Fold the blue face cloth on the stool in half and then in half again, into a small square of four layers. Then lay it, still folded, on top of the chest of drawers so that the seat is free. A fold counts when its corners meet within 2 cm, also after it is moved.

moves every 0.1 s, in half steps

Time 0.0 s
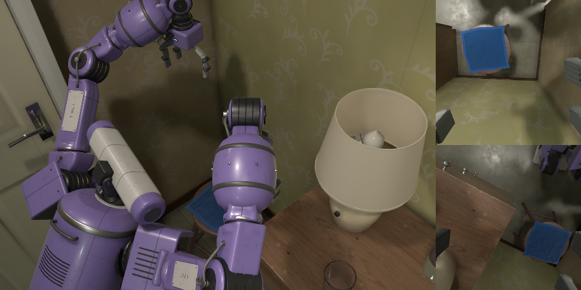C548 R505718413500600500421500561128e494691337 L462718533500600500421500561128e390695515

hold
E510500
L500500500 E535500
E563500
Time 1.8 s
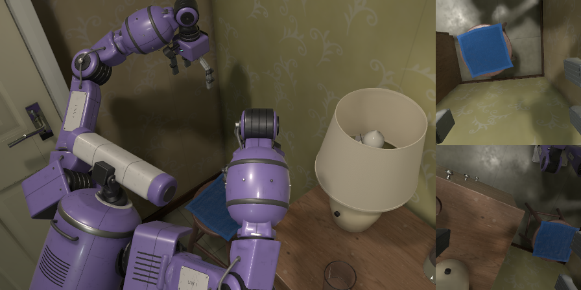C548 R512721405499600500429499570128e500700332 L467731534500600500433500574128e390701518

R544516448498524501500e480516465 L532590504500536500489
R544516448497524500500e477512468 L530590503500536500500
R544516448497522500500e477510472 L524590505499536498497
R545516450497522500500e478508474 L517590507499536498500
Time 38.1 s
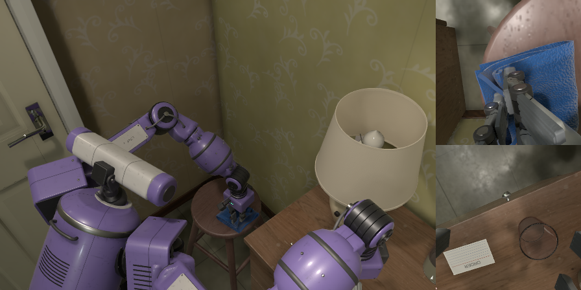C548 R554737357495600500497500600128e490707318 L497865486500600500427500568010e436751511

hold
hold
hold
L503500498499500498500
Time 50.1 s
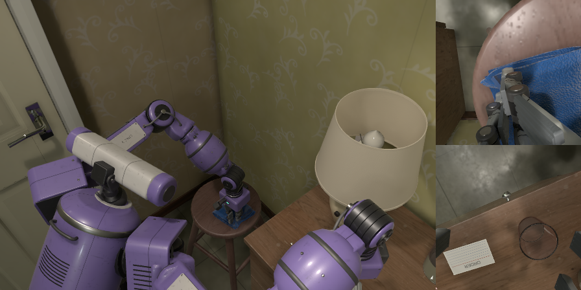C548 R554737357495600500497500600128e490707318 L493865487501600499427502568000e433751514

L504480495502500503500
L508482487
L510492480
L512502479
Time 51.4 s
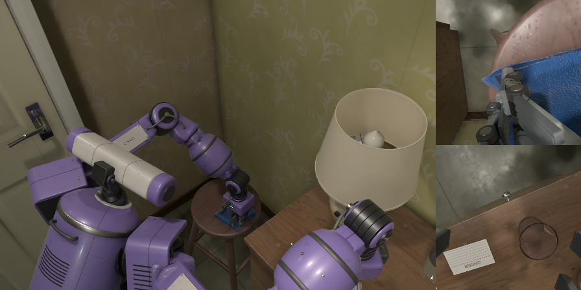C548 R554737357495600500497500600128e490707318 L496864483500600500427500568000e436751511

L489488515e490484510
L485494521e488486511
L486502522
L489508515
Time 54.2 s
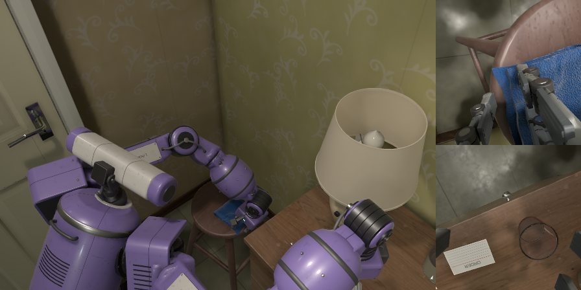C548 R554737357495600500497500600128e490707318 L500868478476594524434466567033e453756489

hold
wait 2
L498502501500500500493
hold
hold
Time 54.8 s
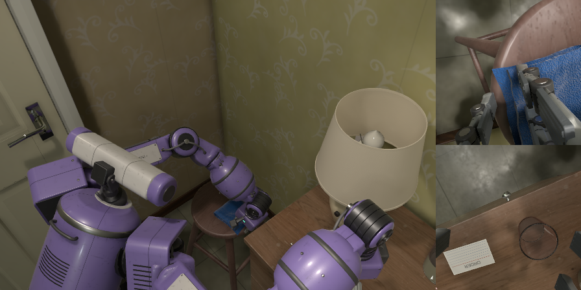C548 R554737357495600500497500600128e490707318 L500868478476594525435466567033e454758489

hold
hold
hold
hold
L501500502
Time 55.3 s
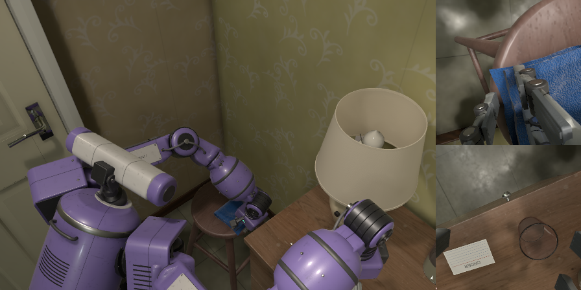C548 R554737357495600500497500600128e490707318 L499868478476594525435466567026e454757489

L501500502500500500493
L498502501
L497502502500500500490
L496500505500500500490
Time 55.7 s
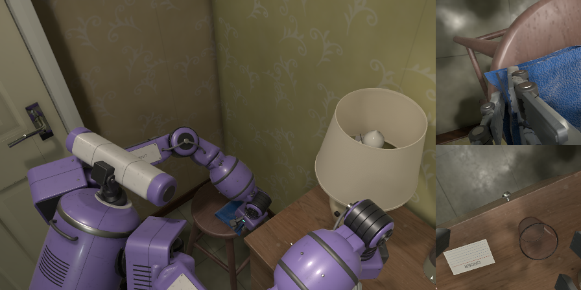C548 R554737357495600500497500600128e490707318 L499868479476594525434465567009e453757489

L496498505499500498494
L494500505
L494500505500500500505
L495500506
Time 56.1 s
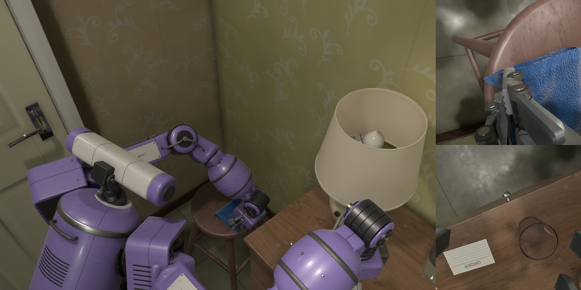C548 R554737357495600500497500600128e490707318 L498868480477594525434466567003e453756490

L495500506
hold
L498496504497500500500
L495478506490500493500
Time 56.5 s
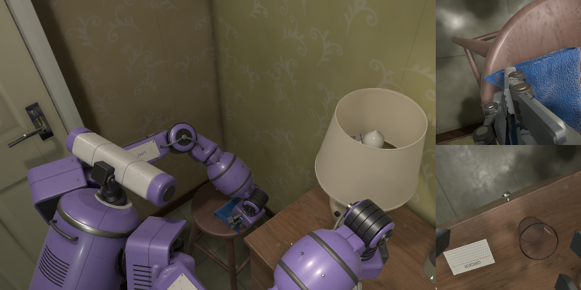C548 R554737357495600500497500600128e490707318 L497867481478595523434468568006e452756492

L491460511484500485500
L487456519483498483500
L483462527484496485500e446456561
L479472532484496485500e443464558
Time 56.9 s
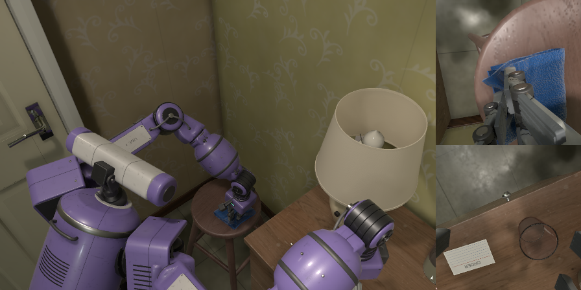C548 R554737357495600500497500600128e490707318 L494858486490599511430485570006e442746505

L481480531485496486500
L490500517486494488500
L502520503487492489500
L510532493493494493500
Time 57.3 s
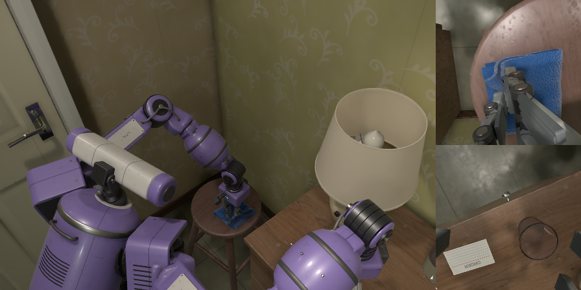C548 R554737357495600500497500600128e490707318 L493859489499600501426498567006e432745514

L513530488496498495500
L511526487
L509518491
L506510495
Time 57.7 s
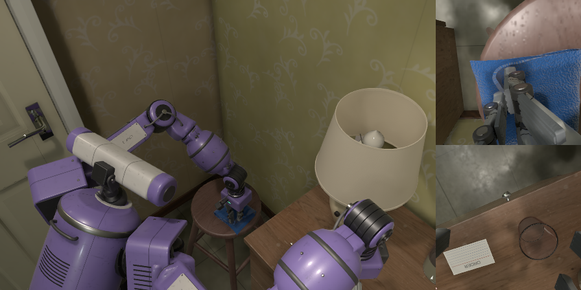C548 R554737357495600500497500600128e490707318 L495864487500600500426500567006e434750513

hold
hold
hold
hold
L501492494500502500500
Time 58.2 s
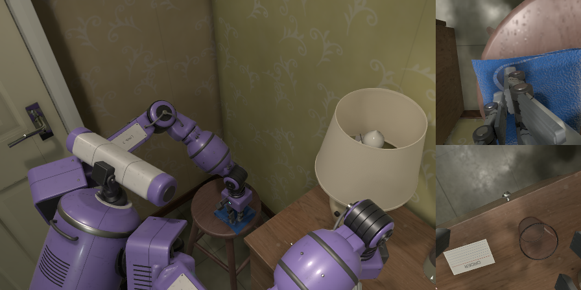C548 R554737357495600500497500600128e490707318 L495864486500600500426500567006e434750512

L503486488500504500500
L509490481500508500500
L510502476500510500500
L508510480500508500500e517504485
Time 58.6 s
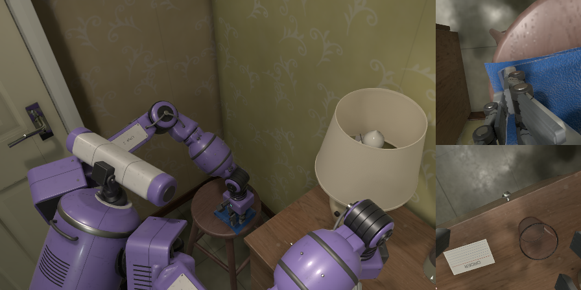C548 R554737357495600500497500600128e490707318 L497863482500600500430500571006e436750511

L505512486500502500516
L503508493500500500500
hold
hold
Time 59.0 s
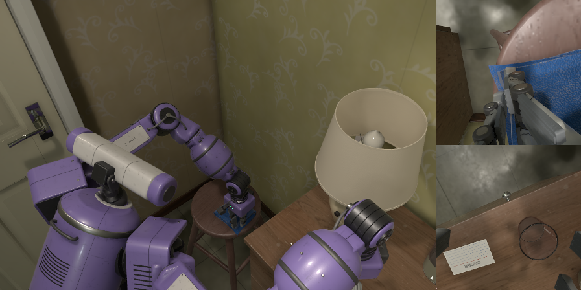C548 R554737357495600500497500600128e490707318 L497865481500600500430500572007e438750509

hold
hold
L500500500500500500515
L500498500
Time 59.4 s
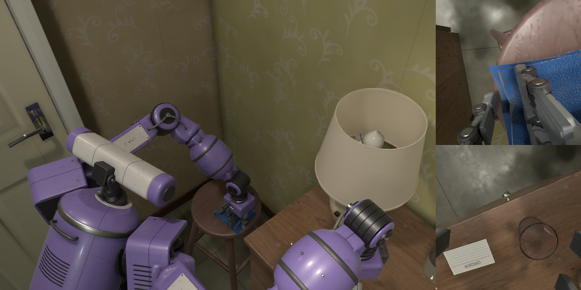C548 R554737357495600500497500600128e490707318 L497865481500600500430500572036e438750509

L502494499501500502500
L505494496510500510500
L507496493518500519500
L509500491524500522500
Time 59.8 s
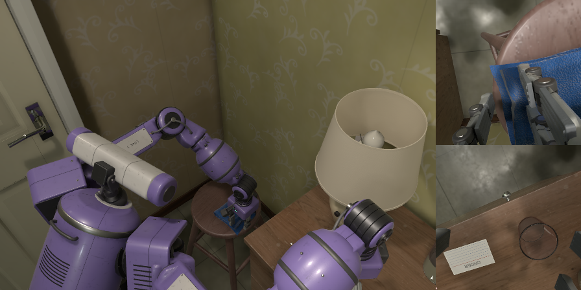C548 R554737357495600500497500600128e490707318 L498864480491599509431487571037e443750504

L509502491524500522500
L505502494515500514500
L502500499506500505500
hold
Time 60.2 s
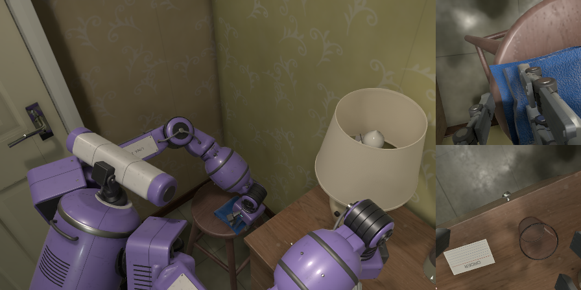C548 R554737357495600500497500600128e490707318 L499864479482597519433474569037e450753495

hold
L500514500510500507500
L500526500519500516500
L500528497512500513500e528532453
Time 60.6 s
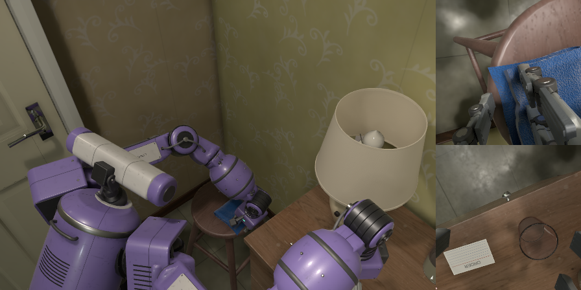C548 R554737357495600500497500600128e490707318 L499867478475593526435464567037e453757490

R500500500 L502520499504500505491e511516477
L498510501
L497504502502500499482
L495504504
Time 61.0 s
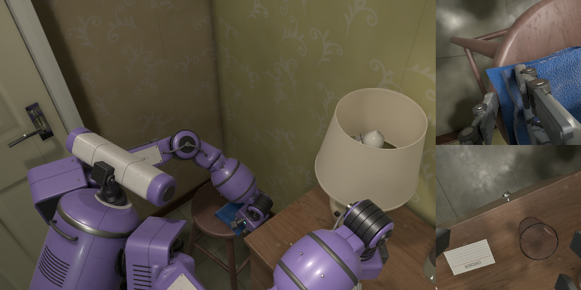C548 R554737357495600500497500600128e490707318 L499869479474593527435462566021e455758487

L491502509500500500481
L491500509
L493500507498500501494
L493500507498500501495
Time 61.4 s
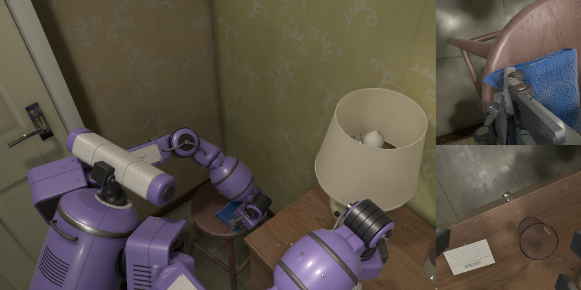C548 R554737357495600500497500600128e490707318 L498868480474593527435462566003e454757488

L491500509
L491500509
L492502506
hold
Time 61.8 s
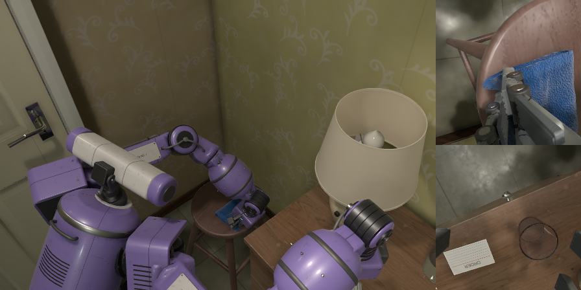C548 R554737357495600500497500600128e490707318 L496868482474593527435463566002e453756490

L495498504499500498500
L491478511491500491500
L484456519484500485500
L479446525482498481500
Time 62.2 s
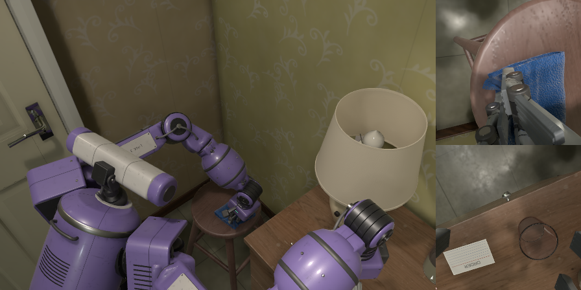C548 R554737357495600500497500600128e490707318 L494861485482596520433473569001e448750498

L475450530482496481500e436444571
L473458537483492483500e430456568
L470468541482492486500e427468563
L474484536485492486500
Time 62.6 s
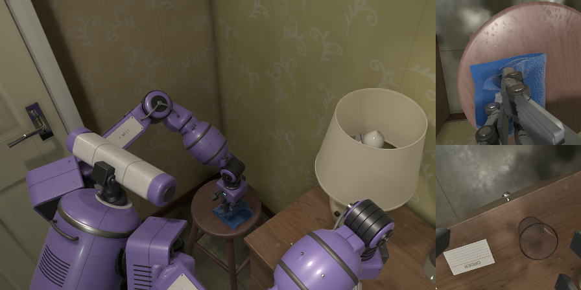C548 R554737357495600500497500600128e490707318 L488853493494600507427491568001e432740513

L483500525488492487500
L503520500491494491500
L523534484494498495500
L530540476
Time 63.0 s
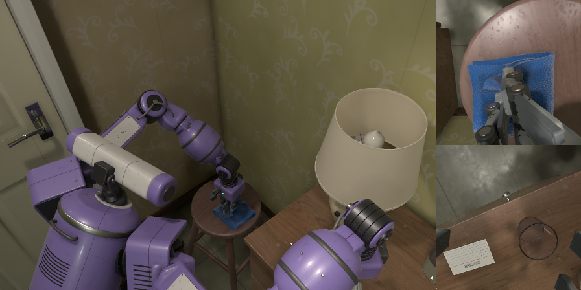C548 R554737357495600500497500600128e490707318 L489858492500600500424500565001e427743517

L524540478
L517534483
L510524490
L505512496
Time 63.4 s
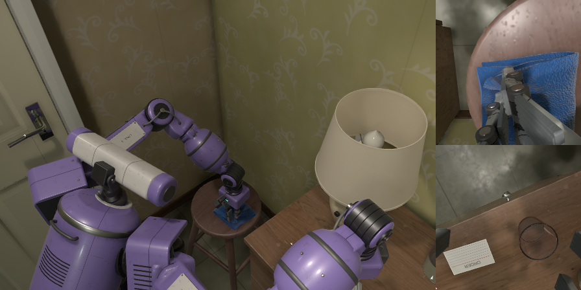C548 R554737357495600500497500600128e490707318 L493865489500600500424500566001e432750514

hold
L500500500
hold
L500500500
L500500493e505496496
L499500488500500500537e507490493
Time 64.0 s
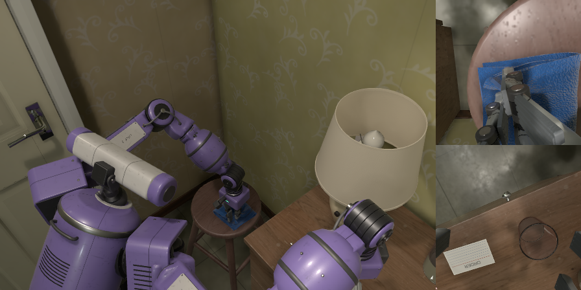C548 R554737357495600500497500600128e490707318 L493865488500600500424500565001e433750514

L499500491e504494495
hold
L499502498
hold
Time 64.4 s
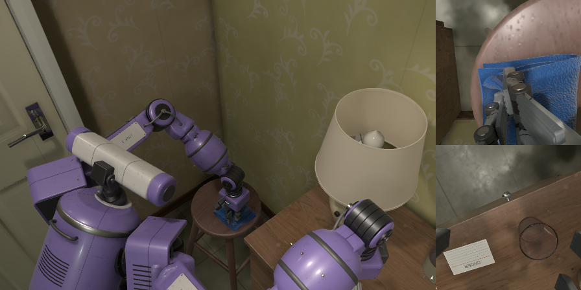C548 R554737357495600500497500600128e490707318 L493865487500600500424500565008e433749513

hold
hold
hold
L502500499499500498500
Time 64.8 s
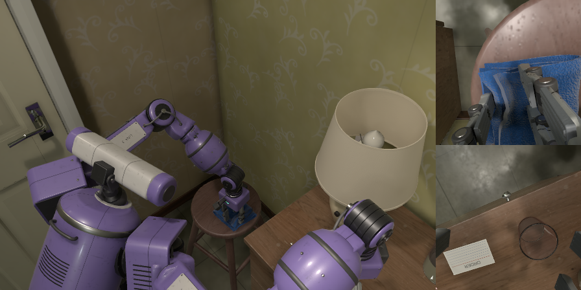C548 R554737357495600500497500600128e490707318 L493865487500600500424500566038e433749513

L510496490496500495500
L520492483493500493500
L528486477490500490500
L531476475491500487509
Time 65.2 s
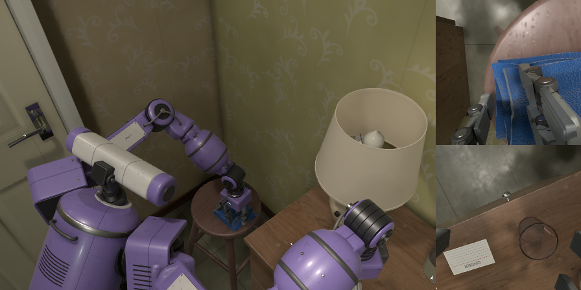C548 R554737357495600500497500600128e490707318 L497863484505600495425507565038e432750514

L518458484494500492500
L499442498499500498530e489460508
L473444517505502506500e483450510
L456458532508504511523e480454510
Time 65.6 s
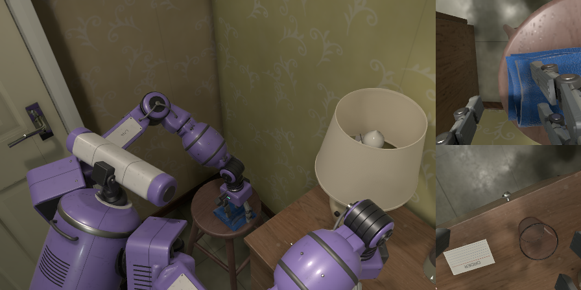C548 R554737357495600500497500600128e490707318 L496852483507600495425509566069e429742516

L456470532508504511500
L464482526507504510500
L481492514505502506500
L494498505
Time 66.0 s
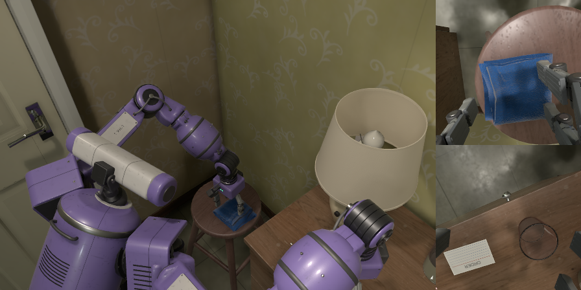C548 R554737357495600500497500600128e490707318 L489848489501600500427501568080e426736517

hold
hold
L506510495499500498460
L511522492496500495460
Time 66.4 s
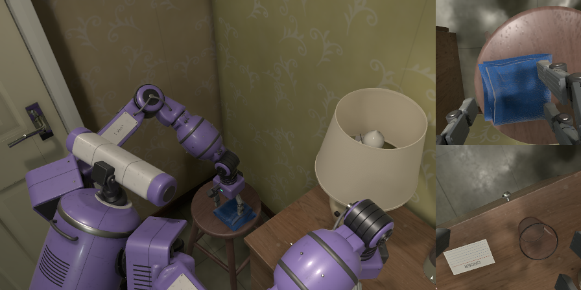C548 R554737357495600500497500600128e490707318 L489848488501600500427501568080e426737517

L518532487495500494460
L521538488493500493460
L516542488493500493462
L511542492496500495500e509530496
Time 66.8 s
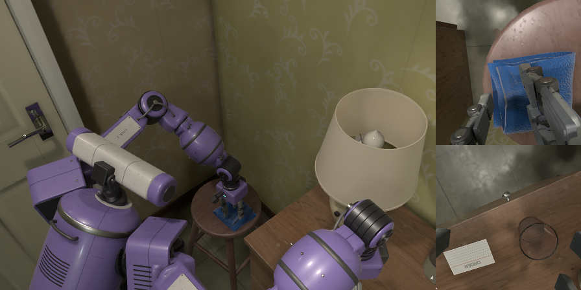C548 R554737357495600500497500600128e490707318 L493857486505600495427508568040e428745517

L506538495e510520493
L503532500e508520494
L500524500e503516498
L500516500e502510499
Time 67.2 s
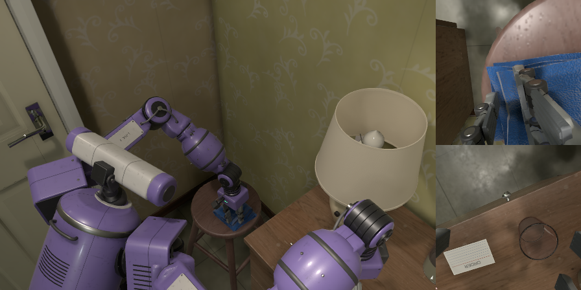C548 R554737357495600500497500600128e490707318 L494864485506600494427508568025e430749516

L500506500e500504500
hold
hold
L500500500500500500491
hold
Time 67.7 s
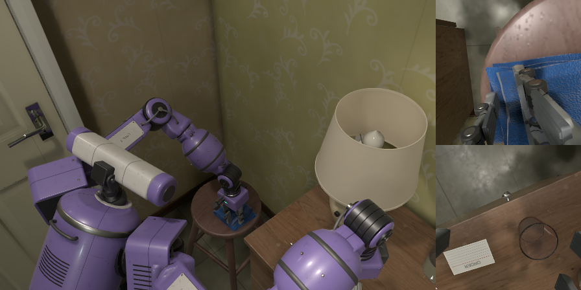C548 R554737357495600500497500600128e490707318 L494865485507600495427509568025e430750516

L498502501
hold
L498500501500500500492
L497500502
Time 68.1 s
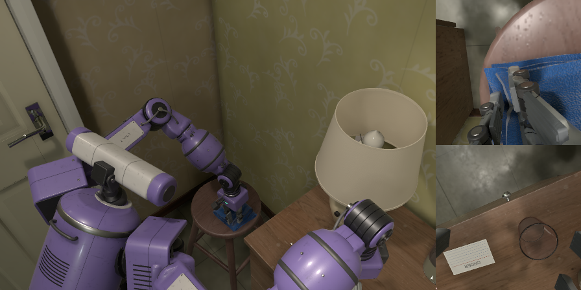C548 R554737357495600500497500600128e490707318 L493865485506600495427508568009e430750516

L494500505
L495500506500500500495
L495500506
L494500505
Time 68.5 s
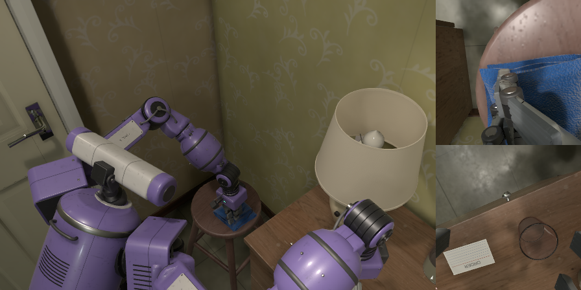C548 R554737357495600500497500600128e490707318 L492865487507600495427509568000e429750517

L495502504
L498500504
hold
L502490499502500503500
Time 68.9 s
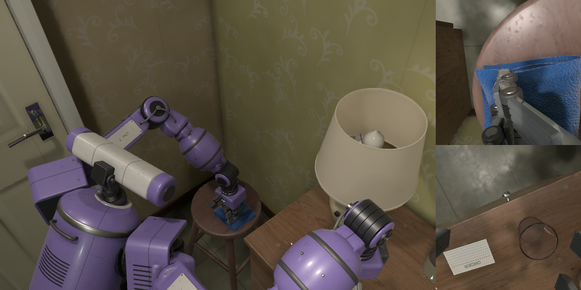C548 R554737357495600500497500600128e490707318 L492865487507600495427509568000e428750517

L504482495505502506500
L509486489507506507500
L511496485509510509500
L508506487
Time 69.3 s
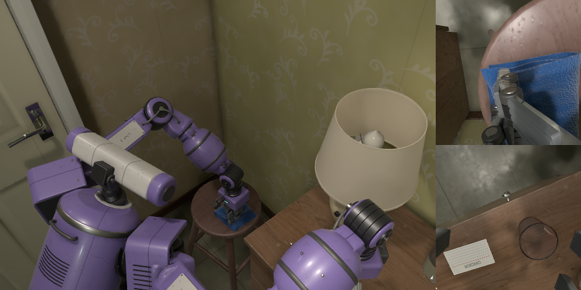C548 R554737357495600500497500600128e490707318 L493862485501600499430501571000e433748514

L506512491e516506488
Le510502493
L502502499
hold
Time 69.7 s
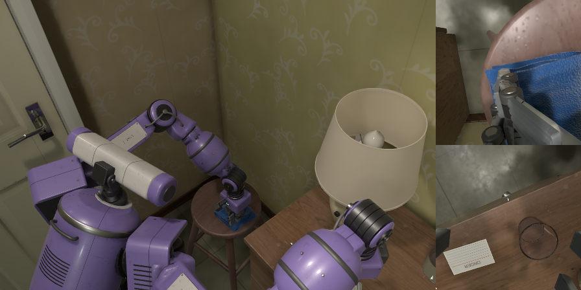C548 R554737357495600500497500600128e490707318 L494864484500600500430500571000e435749512

hold
L498500497
L497500492500502500534
hold
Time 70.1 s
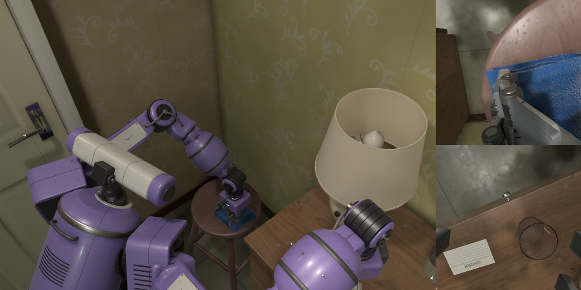C548 R554737357495600500497500600128e490707318 L494864483500600500430500572000e435749512

hold
hold
hold
hold
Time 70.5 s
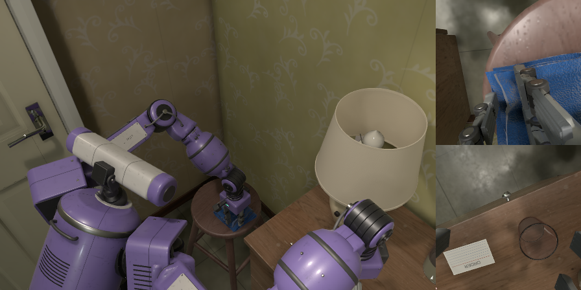C548 R554737357495600500497500600128e490707318 L494864483500600500431500572035e435749512

hold
hold
hold
L507498493496498495500
L514494485491500491504
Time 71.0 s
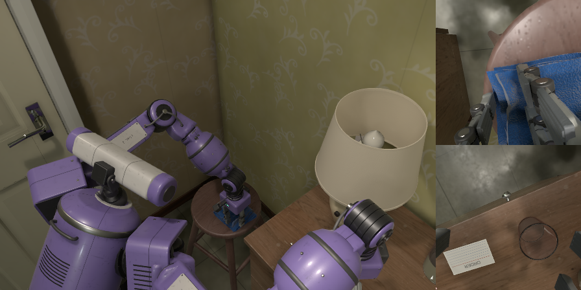C548 R554737357495600500497500600128e490707318 L494864483502600499430502572034e434749512

L516480481487500489500
L515466484490500490513
L505454496
L493450507501498502524e489460505
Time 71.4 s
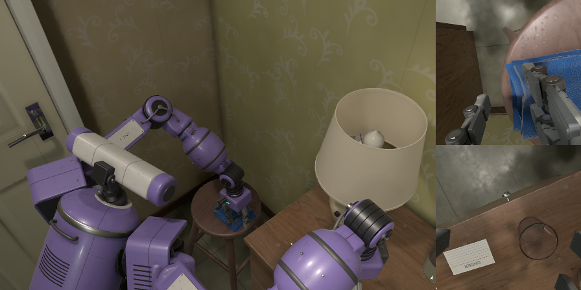C548 R554737357495600500497500600128e490707318 L497857480508599493431511571047e431746515

L479460525508494511500
L469476535515494517520
L472486533513494515500
L479492525510496510500
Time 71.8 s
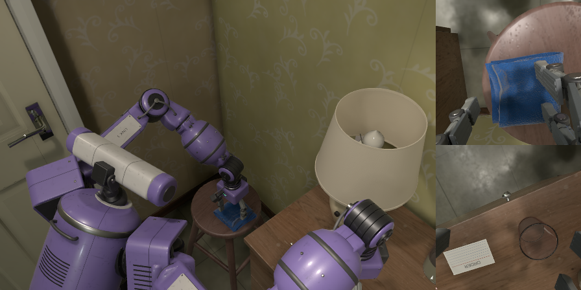C548 R554737357495600500497500600128e490707318 L491850486499600501427499569075e430739515

L488498514506498505500
hold
hold
L509508496504504505481
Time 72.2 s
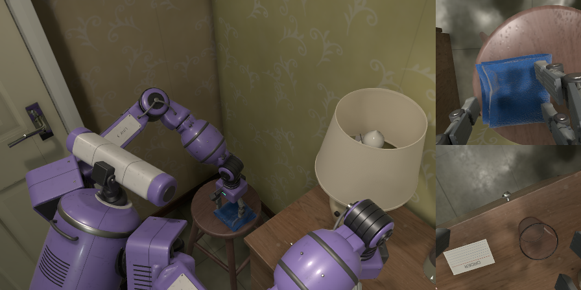C548 R554737357495600500497500600128e490707318 L490850488497600504427495568075e430738514

L517520490507508507500
L528534480510512510500e554526456
L531544478514516512500
L529550482513514511500
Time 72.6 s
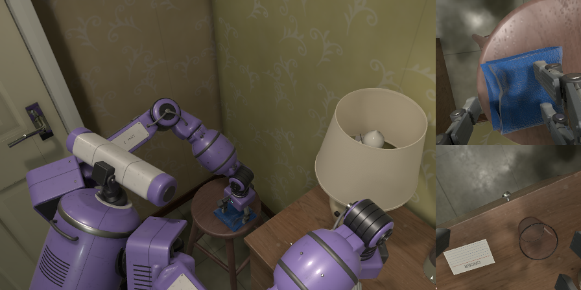C548 R554737357495600500497500600128e490707318 L495857484490599512434484573067e441744505

L521552488509510506500
L509550496504506502500
L503542498
L500528500
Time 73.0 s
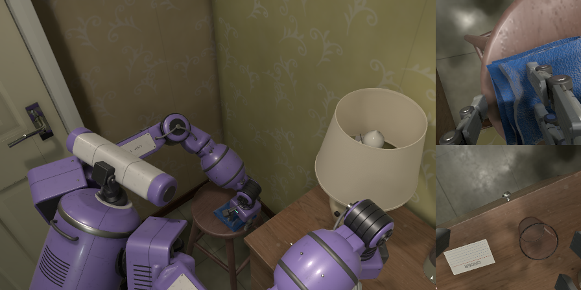C548 R554737357495600500497500600128e490707318 L498868483487598516438479576056e446754500

L500516500e505508494
L500508500
hold
L500508500500500500491
